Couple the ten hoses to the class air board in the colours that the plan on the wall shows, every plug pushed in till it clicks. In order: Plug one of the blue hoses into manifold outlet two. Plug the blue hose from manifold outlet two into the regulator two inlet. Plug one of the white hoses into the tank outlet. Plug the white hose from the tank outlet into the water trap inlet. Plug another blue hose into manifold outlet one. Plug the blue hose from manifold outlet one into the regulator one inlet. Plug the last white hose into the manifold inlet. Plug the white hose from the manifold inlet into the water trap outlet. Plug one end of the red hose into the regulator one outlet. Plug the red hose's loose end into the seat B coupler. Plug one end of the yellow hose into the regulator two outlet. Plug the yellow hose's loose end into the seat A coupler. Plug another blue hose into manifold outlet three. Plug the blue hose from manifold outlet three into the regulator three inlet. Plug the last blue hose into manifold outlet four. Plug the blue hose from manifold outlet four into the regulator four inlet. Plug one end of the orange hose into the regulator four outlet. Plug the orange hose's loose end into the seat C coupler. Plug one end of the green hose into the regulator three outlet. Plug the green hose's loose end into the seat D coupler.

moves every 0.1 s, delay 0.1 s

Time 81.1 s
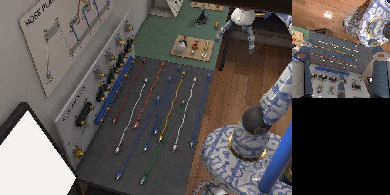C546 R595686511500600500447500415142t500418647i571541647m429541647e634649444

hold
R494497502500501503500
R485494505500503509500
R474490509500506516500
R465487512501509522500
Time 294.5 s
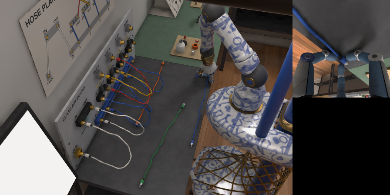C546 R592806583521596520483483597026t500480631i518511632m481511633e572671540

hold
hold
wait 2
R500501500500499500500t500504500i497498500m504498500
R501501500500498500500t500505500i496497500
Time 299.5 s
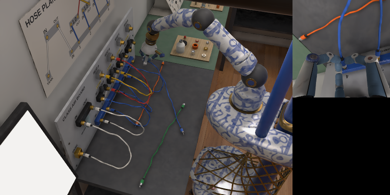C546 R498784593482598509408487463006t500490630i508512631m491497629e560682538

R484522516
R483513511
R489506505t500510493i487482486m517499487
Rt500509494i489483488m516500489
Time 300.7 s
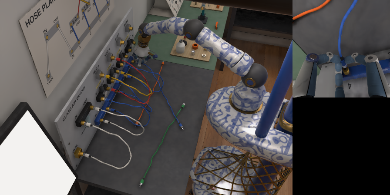C546 R490791599486599506410490458007t500490630i509511631m491497629e554698545

R494500502
R493500502
R492499502t500509494i488484488
R490500502t500511493i486484486m516501489
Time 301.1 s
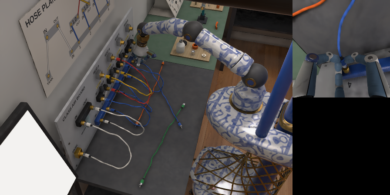C546 R488790600486599506410490458007t500489630i510510631m491496629e554701546

R489500502t500513491i484484484m518500487
R488500502i481486482m518498485
R488500502
R489500502i481486483
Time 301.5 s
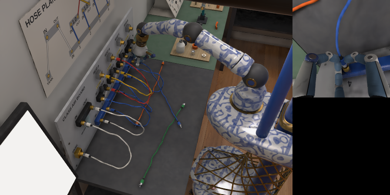C546 R487791600484599507410488458007t500488630i510509631m491496629e553702546

R491499501
R494499500
R498499499
R500499498
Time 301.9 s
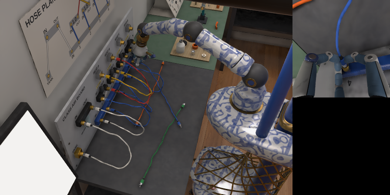C546 R487791600483598507410487458007t500488630i510509631m491496629e554700546

R501499498
R500499498
hold
R499500499500499498500
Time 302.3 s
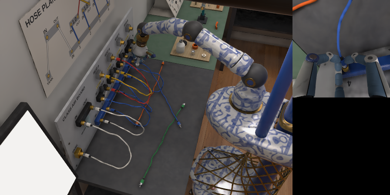C546 R487791600484599506410488458007t500489630i509511631m491496629e554700546

hold
hold
hold
hold
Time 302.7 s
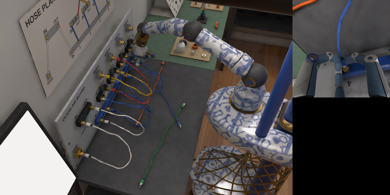C546 R487791600484599506410488457007t500490630i509511631m491497629e554700546

hold
hold
hold
Ri483483483
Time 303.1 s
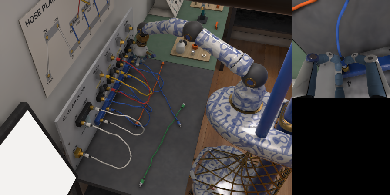C546 R487791600484599506410488457007t500490630i509511631m491497629e554700546

hold
hold
hold
hold
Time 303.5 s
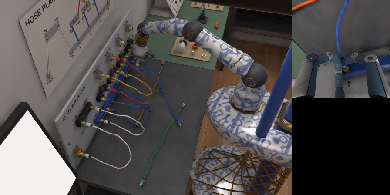C546 R487791600484599506410488457007t500490630i509511631m491497629e554700546

hold
hold
hold
Rt500512492i484482483m519498484
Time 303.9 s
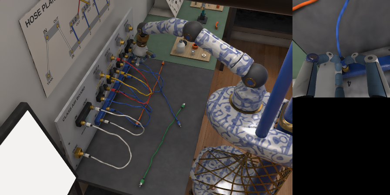C546 R487791600484599506410488457007t500490630i509511631m491497629e554700546

Rt500509494i487486488m515498489
Rt500503498i495495497m506499497
Rt500499500i499500500m499500500
Rt500499500i501500500m499501500
Rt500498499i501500499m499501499
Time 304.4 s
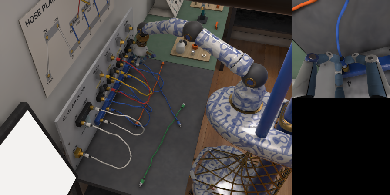C546 R487790600484599506410488457010t500488631i510512632m490497630e554700546

Rt500498499i502500499m499502499
Rt500494501i505501500m494506501
Rt500493501i509501500m489510502
Rt500494502i509500501m488512503
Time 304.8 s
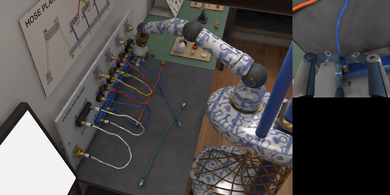C546 R487790600484599506410488457017t500483631i515513631m487499628e554700546

Ri504499501m487513504
R498500499t500498501i500498501m487514505
Ri499498501m488515507
Rm488516507
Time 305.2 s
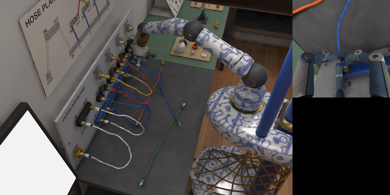C546 R488790600485599506410489458024t500479632i519512632m483504628e554700545

R497501500m488517507
R498501499m488518507
R499500498m488519507
R501498497m489519507
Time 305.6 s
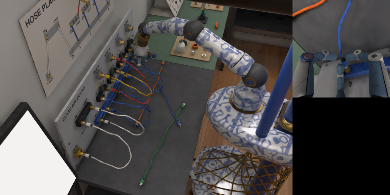C546 R489790600485599506410489458026t500479632i519511633m482508631e554699545

R503493496m490518506
R506489495e501488493
R513486494m496511502
R521485492m503505500
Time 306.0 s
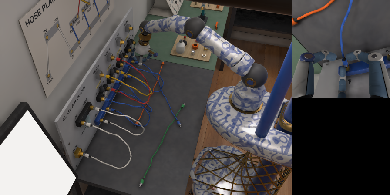C546 R491787598485599506410489458037t500479632i519511633m472523637e555694544

R531481490500497499500m507491498
R538478487500492499500m508487496
R545476479500482500500m507487496
R549478471500472501500
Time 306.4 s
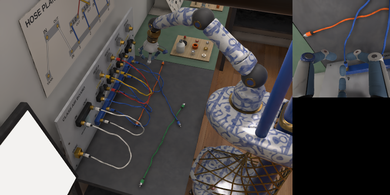C546 R507778592484599505416489446029t500479632i519511633m479514634e567675539

R549484462501466502500
R545492454500465502500
R540500447499464502500
R534505443499463501500
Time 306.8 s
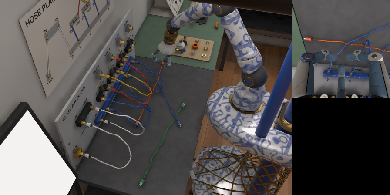C546 R526774573479598497452488413027t500479632i519511633m481511633e585660534

R528507440499463501500
R523507438498463502500
R518507436498464502500e511491489
R513506435498464502500e504494488
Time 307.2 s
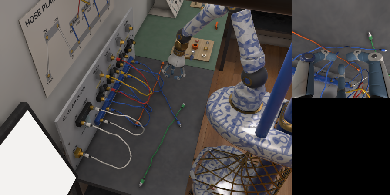C546 R535777548481597487503487401027t500479632i519511633m481511633e592654530

R508506434497463501500
R506506434497463501500
R506507434497464501500
R506508435497466501500e489505500
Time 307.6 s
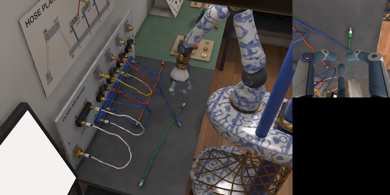C546 R538780520489597477552485416027t500479632i519511633m481511633e591653526

R504515441497473501500e483511508
R503523449497483501500e474515508
R502531463498491500500e468519507
R502534478e467521506
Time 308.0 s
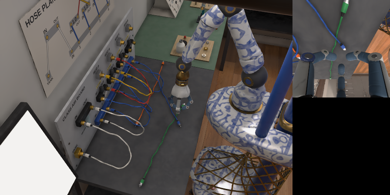C546 R540787500496596472573484433027t500479632i519511633m481511633e585657527

R501531490
R500524497
R500514500
hold
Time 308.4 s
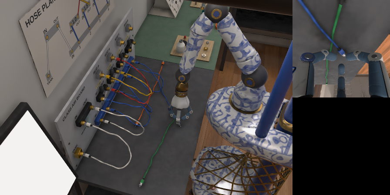C546 R540800496496596471574483435027t500479632i519511633m481511633e572666530

hold
hold
R500501499500501500500
R500502497500502500500
R500503496500502500500
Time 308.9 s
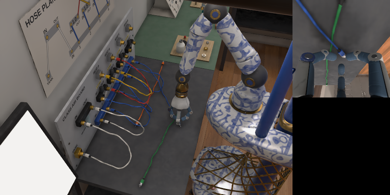C546 R540800496496596471573483434027t500479632i519511633m481511633e571666530

R500504495500502500500
R500504496500503500500
R500503496
R500503495500502500500
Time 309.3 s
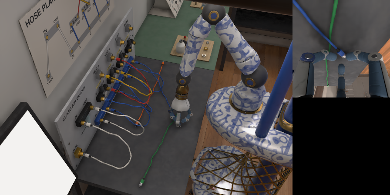C546 R540802494495596472571483431027t500479632i519511633m481511633e569667529

R500504496500502501500
R500504498
R501504499500501500500
R503502500
